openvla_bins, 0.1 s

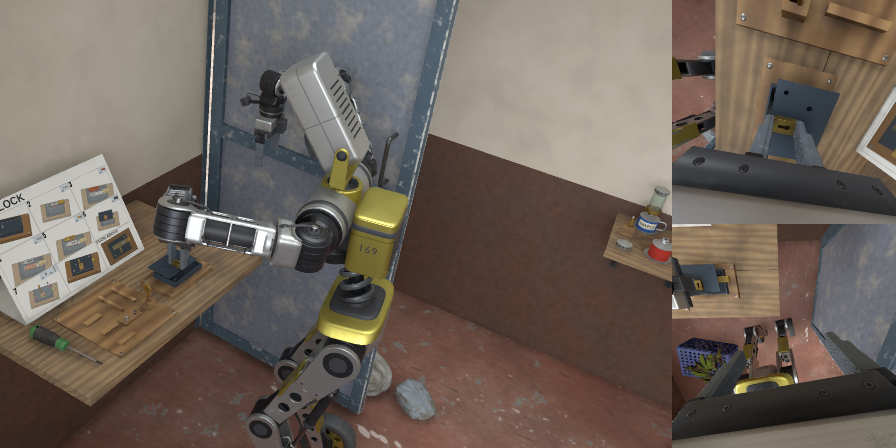R -195 -199 1876, -14 84 53, 28 -48 83, 110. L -436 104 1835, -15 84 53, -87 -36 33, 28. Base. Camera 2005, 14 -84 -53

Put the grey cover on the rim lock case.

128 128 128 128 128 128 255 131 128 130 128 128 128 1 128 128 128
